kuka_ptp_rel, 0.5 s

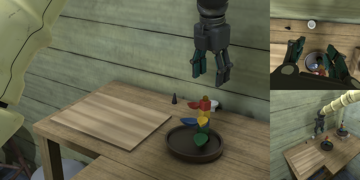R joints 138 5 4 87 -10 -44 23, 868 -240 957, 13 -1 -99, -29 -96 -3, 66. Torso joints 551. Camera 13 -518 1331, 77 47 -43, 52 -86 -2

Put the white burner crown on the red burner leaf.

PTP_REL {A1 -8.63, A2 0.09, A3 2.06, A4 -4.24, A5 -5.72, A6 9.71, A7 -6.47}
